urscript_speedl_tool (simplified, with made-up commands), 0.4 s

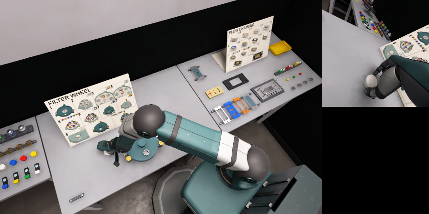R -201 1076 290, 0 100 0, -95 0 31, 27, tips 15 18 125, 15 77 126, 6 43 74. Base. Camera 1943, 8 88 47, 100 -9 0

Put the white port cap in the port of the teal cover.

speedl(in_tool([0.000, 0.000, 0.006, 0.00, 0.00, 0.00]), a=5)
rq_move(239)
set_thumb([-0.001, 0.012, 0.000])
set_index([0.000, -0.020, 0.001])
set_middle([0.000, 0.000, 0.000])
set_base([0.000, 0.000, 0.000])
